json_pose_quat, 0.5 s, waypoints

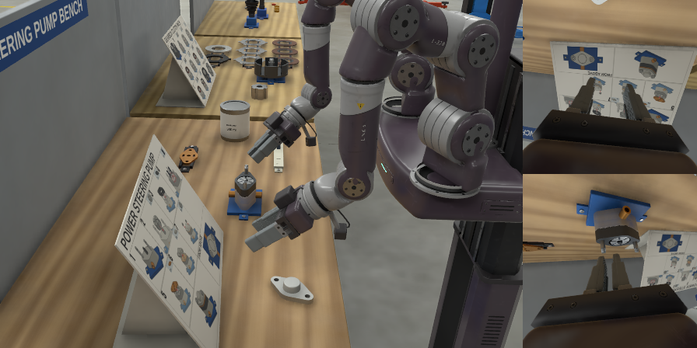R 434 -157 124, 68 35 -64, -46 89 -1, 14. L 414 246 149, 75 -13 -65, 17 99 0, 52. Base. Camera 392 1104 729, 2 -89 -46, -100 -3 2
{"right": {"position": [0.434, -0.157, 0.124], "rotation": [0.411, -0.217, 0.880, 0.096], "gripper": 0.014}, "left": {"position": [0.414, 0.246, 0.149], "rotation": [0.417, 0.077, 0.905, -0.036], "gripper": 0.052}, "base": [0.000, 0.000, 0.000]}

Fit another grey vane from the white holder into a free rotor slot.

{"right": {"position": [0.382, -0.336, 0.094], "rotation": [0.421, -0.066, 0.904, 0.027]}, "left": {"position": [0.414, 0.245, 0.149], "rotation": [0.416, 0.077, 0.905, -0.036]}}
